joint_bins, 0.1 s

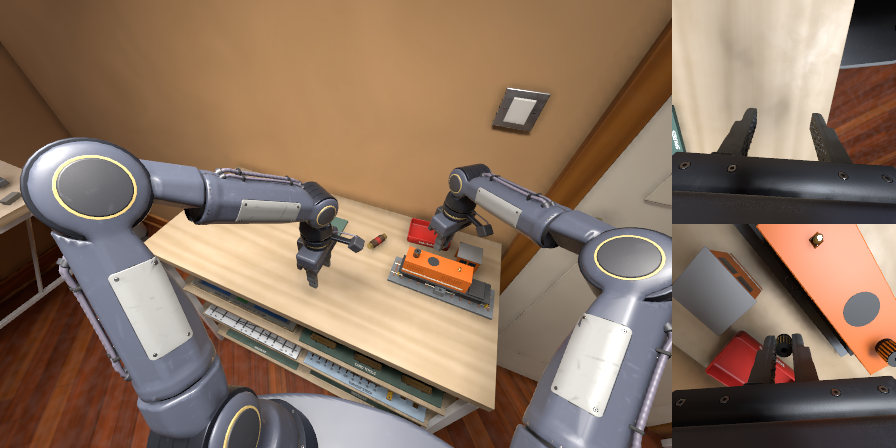R joints 7 55 32 65 -47 76 -14, 601 -146 87, 1 0 -100, -70 72 0, 16. L joints 5 24 24 110 -34 58 -62, 410 151 116, 0 0 -100, -98 19 0, 57. Torso joints 448. Base. Camera 51 20 682, 67 17 -72, 25 -97 0

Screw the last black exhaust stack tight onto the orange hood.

132 125 134 133 125 130 89 21 128 128 128 128 128 128 128 132 128 128 128 128
